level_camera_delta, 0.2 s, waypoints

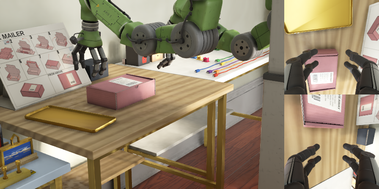R 43 411 1818, -45 86 24, -69 -51 52, 60, tips 19 -38 147, 18 38 147, -18 38 147, -18 -38 147. L -206 390 1595, -11 99 9, -76 -14 63, 72, tips 18 44 147, 18 -44 147, -18 -45 147, -18 44 146. Base. Camera 1316, -1 29 96, 100 3 0

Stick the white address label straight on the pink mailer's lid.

done
